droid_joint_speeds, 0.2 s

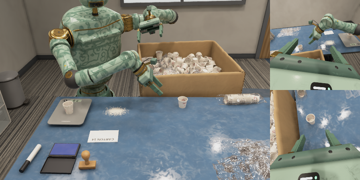R joints 81 20 -54 85 -148 84 -16, 688 -28 111, 48 47 -74, 69 -72 -1, 70. L joints 109 62 -69 140 81 -57 -136, 497 94 297, 64 -67 -37, -77 -57 -29, 110. Torso joints 182. Camera 1376 -778 691, -66 57 -50, 67 75 -3

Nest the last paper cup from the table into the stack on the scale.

[0.20, -0.68, -0.07, -1.07, 0.12, -0.45, -0.22, 0.37, 0.01, 0.00, 0.00, 0.00, 0.01, -0.01, 0.01, 0.00, -0.002]
